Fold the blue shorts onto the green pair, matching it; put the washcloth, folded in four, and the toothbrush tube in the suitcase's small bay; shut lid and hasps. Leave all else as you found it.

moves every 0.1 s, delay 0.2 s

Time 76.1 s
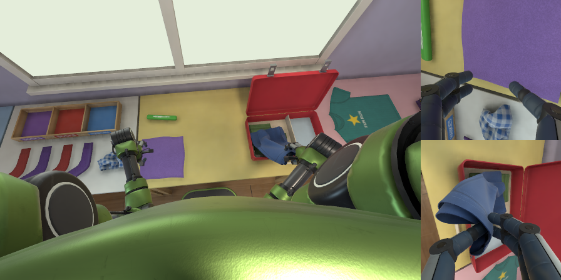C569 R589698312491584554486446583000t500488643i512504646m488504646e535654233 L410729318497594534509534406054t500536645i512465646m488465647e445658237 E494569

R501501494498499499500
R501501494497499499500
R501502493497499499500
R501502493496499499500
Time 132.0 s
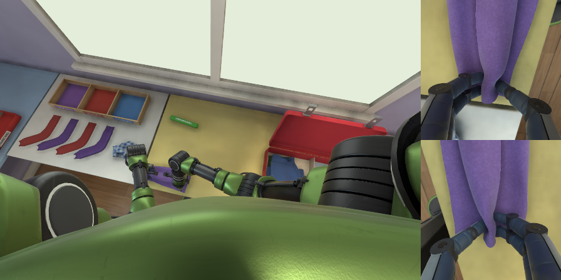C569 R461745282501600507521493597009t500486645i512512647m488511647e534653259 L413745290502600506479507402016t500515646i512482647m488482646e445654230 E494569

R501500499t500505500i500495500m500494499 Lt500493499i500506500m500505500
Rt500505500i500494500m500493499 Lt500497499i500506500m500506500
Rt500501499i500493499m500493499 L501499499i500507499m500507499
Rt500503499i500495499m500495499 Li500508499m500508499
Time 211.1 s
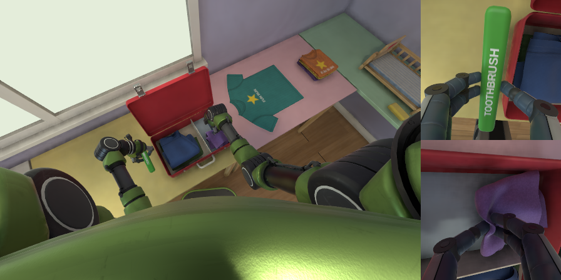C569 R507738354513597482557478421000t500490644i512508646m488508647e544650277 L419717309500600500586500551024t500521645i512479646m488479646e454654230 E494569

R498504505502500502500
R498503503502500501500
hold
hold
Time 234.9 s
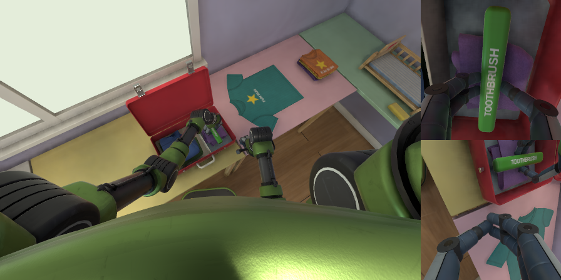C569 R546719327480585549468447579000t500494644i512503646m488503646e557652228 L506739355500600500586500550024t500521645i512479646m488479646e460647274 E494569

Lt500481492m500515495
hold
L500500499
hold
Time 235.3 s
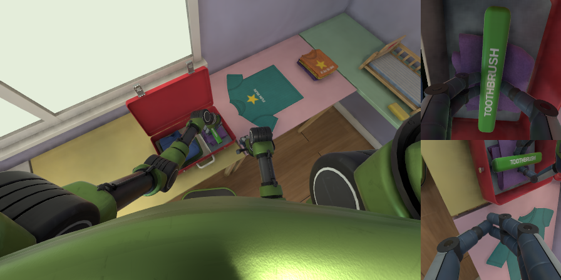C569 R546719327480585549468447579000t500494644i512503646m488503646e557652229 L506740355500600500586500550024t500520644i512479646m488479646e460647274 E494569

Lt500489496i500509497m500509497
Lt500503500i500497500m500497500
Lt500514501i500488500m500488500
Lt500515501i500487500m500487500
Lt500513501
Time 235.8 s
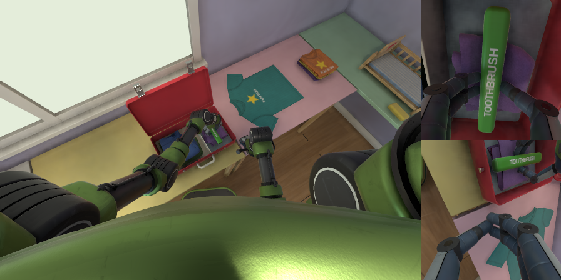C569 R546719327480585549468447579000t500494644i512503646m488503646e557652229 L506740355500600500586500550028t500522644i512477646m488477646e460647275 E494569

Lt500505500
Lt500501500i500499500m500499500
hold
hold
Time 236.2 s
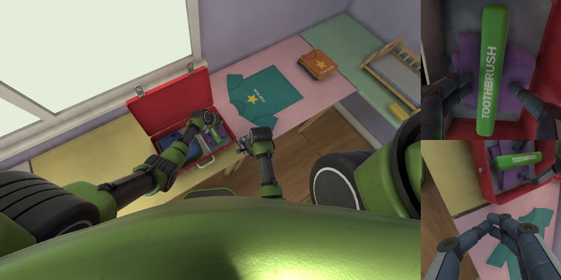C569 R546719327480585549468447579000t500494644i512503646m488503646e557652229 L506740355500600500586500550053t500536645i512466646m488466646e460647274 E494569

hold
L500497499
L500495499
L499491499
L499487499
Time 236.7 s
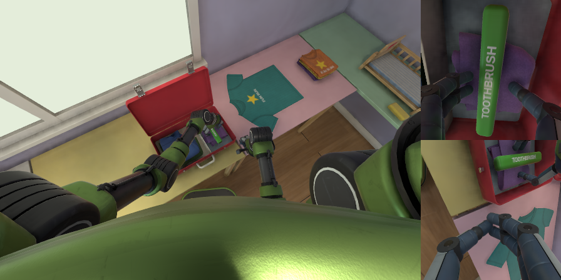C569 R546719327480585549468447579000t500494644i512503646m488503646e557652228 L506740355500600500586500550052t500535645i512466646m488466646e460647274 E494569

L499482499
L500478499
L500476499
L500476499
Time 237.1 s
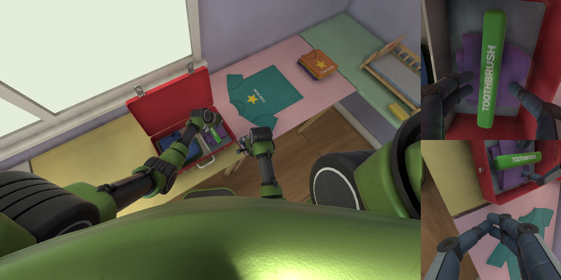C569 R546719327480585549468447579000t500494644i512503646m488503646e557652228 L506736355500600500586500550052t500535645i512466646m488466646e459648272 E494569

L499484499
L499492499
hold
hold
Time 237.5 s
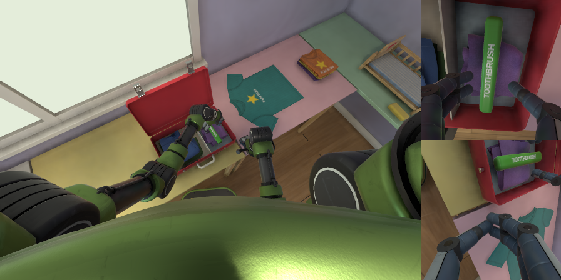C569 R546719327480585549468447579000t500494644i512503646m488503646e557652229 L506728355500600500586500550052t500535645i512466646m488466646e458649270 E494569

hold
L499497499500502501500t500509500i500491500m500491500
L498495499500504502500t500517500i500483500m500483500
L498493499499505503500t500516500i500483500m500483500
L497493499499505503500i500489500m500489500
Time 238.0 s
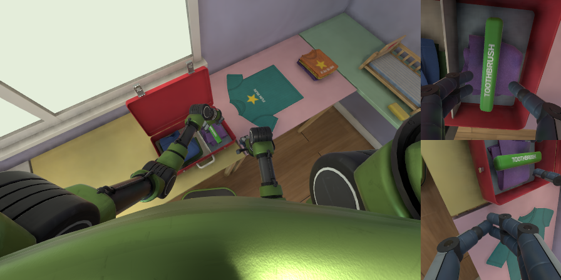C569 R546719327480585549468447579000t500494644i512503646m488503646e557652229 L506727355500600500586500550052t500535645i512466646m488466646e458649270 E494569

L497492498499506503500
L496491498499507504500t500502500
L496490498499508504500
L495489499499508505500
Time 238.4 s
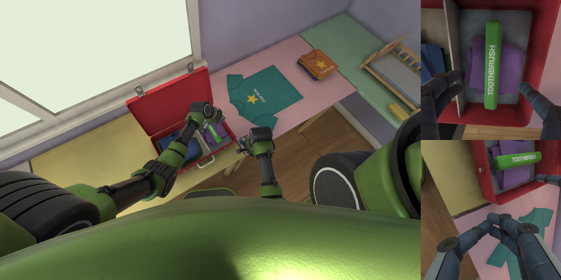C569 R546719328480585549468447579000t500494644i512503646m488503646e557652229 L505725355496600499590504544086t500552645i512449646m488449646e458649270 E494569

L494488498498509505500
L494487498498510506500
L493485498498512506500
L492484499498513507500
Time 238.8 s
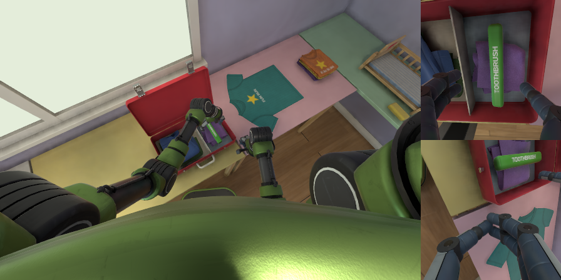C569 R546719327480585549468447579000t500494644i512503646m488503646e557652229 L503721355490599498593510535088t500553645i512448646m488448646e459648271 E494569

L490483499497514508500
L489483498497514509500
L488482497498516509500
L487481497499517510500
